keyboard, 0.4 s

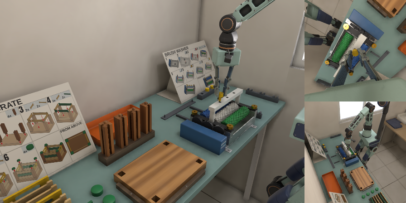R 294 444 981, 0 100 0, -100 0 -9, 22. Base. Camera 654, 0 45 89, 100 0 0

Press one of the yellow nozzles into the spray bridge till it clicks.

> d2 f10 x22
